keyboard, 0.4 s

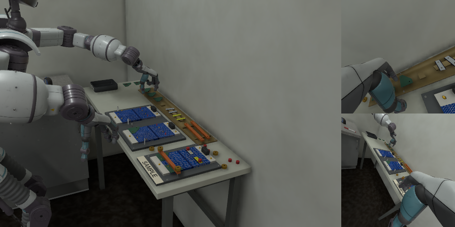R -242 629 1054, 0 100 1, 49 -1 87, 119, tips 21 -14 152, 30 130 154, 6 130 155. L -111 751 1945, -2 100 2, -81 0 -59, 41, tips 22 -16 153, 22 -100 154, 8 -54 93. Base. Camera 824, 1 42 91, 100 -2 0

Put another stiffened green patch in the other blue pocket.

L> d9 f2 w75 k1 l1
